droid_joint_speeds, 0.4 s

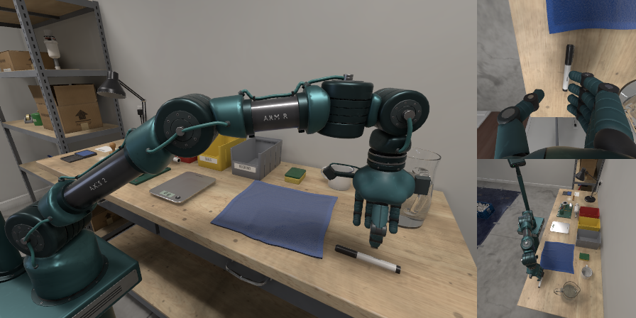R joints 64 52 41 1 84 -68, 346 -683 113, 3 -6 -100, 100 6 2, 40, tips 0 -31 144, 35 27 146, 12 27 146, -12 27 146, -35 27 146. Camera -130 -651 423, 79 50 -35, 53 -85 -2

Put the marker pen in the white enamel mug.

[-0.02, 0.44, -0.54, -0.08, 0.05, 0.23, 0.68, 0.000, 0.000, 0.000, 0.000, 0.000, 0.000, 0.000, 0.000, 0.000, 0.000, 0.000, 0.000, 0.000, 0.000, 0.000]
